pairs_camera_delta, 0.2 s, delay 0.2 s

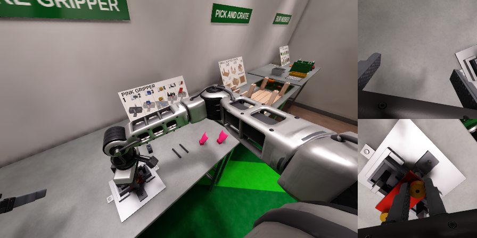R -159 222 435, 0 79 61, 9 61 -79, 24. L -426 202 309, -6 28 96, 100 -6 7, 110. Base. Camera 524, 0 -79 -61

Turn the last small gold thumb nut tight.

R: position x=+0 y=-1 z=+1 rotation rx=+0.0 ry=+27.4 rz=+21.3 grip=-9 | L: position x=+0 y=+0 z=+0 | base forward=+0 left=+0 turn_left=+0.0
